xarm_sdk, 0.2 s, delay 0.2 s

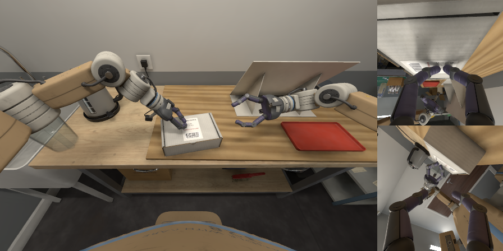R 444 -181 166, -7 98 -19, -83 -16 -53, 49, tips 0 -33 146, 0 33 147. L 455 16 98, 12 -59 -80, 98 19 1, 4, tips 0 14 143, 0 -7 142. Base. Head 0 48. Camera 100 -1 483, 66 0 -75, 0 -100 0
right.set_servo_cartesian([443.6, -181.0, 166.4, -109.5, 55.6, -12.3])
right.set_gripper_position(332)
right.move_thumb(0.0, -33.2, 145.9)
right.move_index(0.0, 32.6, 146.8)
left.set_servo_cartesian([455.2, 16.3, 98.2, 179.1, 37.3, 100.4])
left.set_gripper_position(29)
left.move_thumb(0.0, 14.1, 143.1)
left.move_index(0.0, -6.8, 142.1)
base.move(0.0, 0.0, 0.0)
head.move(0.1, 48.1)

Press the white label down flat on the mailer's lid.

right.set_servo_cartesian([443.1, -181.1, 166.8, -109.5, 55.6, -12.3])
right.set_gripper_position(335)
right.move_thumb(0.0, -33.3, 145.8)
right.move_index(0.0, 33.1, 146.4)
left.set_servo_cartesian([452.8, 8.9, 107.6, 180.0, 36.8, 100.8])
left.set_gripper_position(161)
left.move_thumb(0.0, 21.3, 146.9)
left.move_index(0.0, -19.5, 146.8)
head.move(0.2, 48.0)
